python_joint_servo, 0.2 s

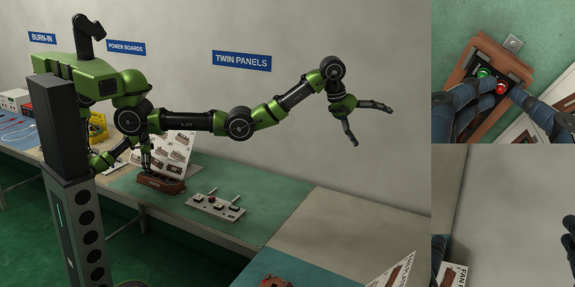R joints 50 82 48 0 -115 0, 597 -841 1366, 52 -63 -58, 37 -45 81, 126, tips 0 -75 146, 12 73 146, -12 74 147. L joints -1 -15 130 -22 -88 -140, 388 246 892, -5 -8 -100, 73 68 -9, 15, tips 0 16 146, 12 -16 147, -12 -16 147. Torso joints 639. Base. Camera -551 -1365 1831, 61 68 -41, 74 -67 -2
right.servo_j([0.877, 1.426, 0.843, 0.001, -2.016, 0.002])
right.gripper.move(0.126)
right.move_thumb(0.000, -0.075, 0.146)
right.move_index(0.012, 0.073, 0.146)
right.move_middle(-0.012, 0.074, 0.147)
left.servo_j([-0.012, -0.266, 2.275, -0.391, -1.527, -2.450])
left.gripper.move(0.015)
left.move_thumb(0.000, 0.016, 0.146)
left.move_index(0.012, -0.016, 0.147)
left.move_middle(-0.012, -0.016, 0.147)
torso.move(0.639)
base.move(0.000, 0.000, 0.000)

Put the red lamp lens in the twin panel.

right.move_index(0.012, 0.074, 0.146)
left.gripper.move(0.018)
left.move_thumb(0.000, 0.019, 0.145)
